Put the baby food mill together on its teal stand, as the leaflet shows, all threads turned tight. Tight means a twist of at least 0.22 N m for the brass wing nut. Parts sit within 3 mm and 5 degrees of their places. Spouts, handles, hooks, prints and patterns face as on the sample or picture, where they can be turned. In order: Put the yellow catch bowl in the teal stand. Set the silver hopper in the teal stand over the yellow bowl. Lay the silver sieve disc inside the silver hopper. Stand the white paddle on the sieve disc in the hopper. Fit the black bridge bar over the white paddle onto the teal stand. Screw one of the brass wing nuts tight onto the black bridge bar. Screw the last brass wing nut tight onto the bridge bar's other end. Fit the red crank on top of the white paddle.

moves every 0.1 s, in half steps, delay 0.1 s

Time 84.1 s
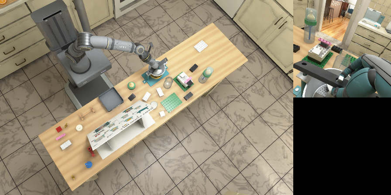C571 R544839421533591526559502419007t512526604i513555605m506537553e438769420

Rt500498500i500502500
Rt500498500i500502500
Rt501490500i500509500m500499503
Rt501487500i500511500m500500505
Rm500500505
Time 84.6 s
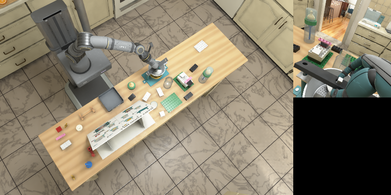C571 R544839421533591526559502419015t511521604i513560605m506537553e438769420

Rt501496500i500502500m499500505
Rm499500504
Ri499498500m500500504
hold
hold
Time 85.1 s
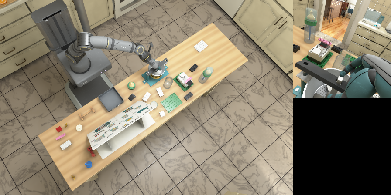C571 R544838421533591526559502419027t513512604i513566605m505537562e438769420

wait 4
R500500496508498506500
R501500494517498510500
R503500493529496518500
R504498491534496522500
R504498491537494526500
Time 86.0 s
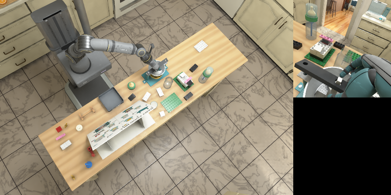C571 R545839420526590535559514421026t513513604i512566605m506537562e439770417

R503498493535494525500t500503500i501497500
R503498495528494520500t500505500i501495500
R500498496520496514500i500495500
R500498496512498508500t500504500i500496500
Rt500504500i500496500
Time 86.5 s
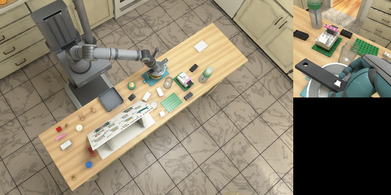C571 R545838420512583554558538428020t513517604i513561605m506537562e444777407

Ri500496500
Rt500504500i500496500
Rt500504500i500496500
Rt500504500i499500500
Rt500504500i500501500
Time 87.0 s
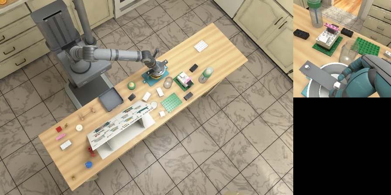C571 R545838420511582556558540429012t513522604i513556605m506537562e445778406

Rt500504500
Rt499504500
Rt500504500
Rt500504500
Rt500501500i500498500
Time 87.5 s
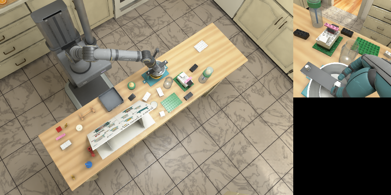C571 R545838420511582556558540429008t513527605i513557605m506537562e445778406

Rt500504499i500494499m500500499
Rt500508497i501491498m500500497
Rt500509497i501491498
Rt500509497i501492498m500500497
Rm500500497
